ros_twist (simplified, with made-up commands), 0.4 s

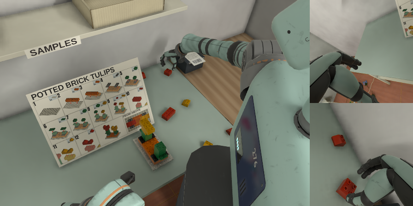R 277 -727 812, 0 1 -100, 91 -42 0, 45, tips 13 11 104, 20 68 105, 5 68 105. L 386 122 1053, 0 0 -100, -100 0 0, 81, tips 13 10 103, 18 -89 104, 3 -90 105. Base. Camera 226 253 1630, 7 -66 -75, -99 -16 4

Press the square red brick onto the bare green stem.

right_twist: {linear: {x: -0.001, y: -0.002, z: -0.003}, angular: {x: 0.01, y: 0.00, z: -0.01}}
right_gripper: {position: 0.045}
right_thumb: {thumb_x: 0.000, thumb_y: 0.000, thumb_z: 0.000}
right_index: {index_x: 0.000, index_y: 0.000, index_z: 0.000}
right_middle: {middle_x: 0.000, middle_y: 0.000, middle_z: 0.000}
left_twist: {linear: {x: 0.000, y: 0.001, z: 0.000}, angular: {x: 0.00, y: 0.00, z: 0.00}}
left_gripper: {position: 0.081}
left_thumb: {thumb_x: 0.000, thumb_y: 0.000, thumb_z: 0.000}
left_index: {index_x: 0.000, index_y: 0.000, index_z: 0.000}
left_middle: {middle_x: 0.000, middle_y: 0.000, middle_z: 0.000}
cmd_vel: {linear: {x: 0.000, y: 0.000}, angular: {z: 0.000}}
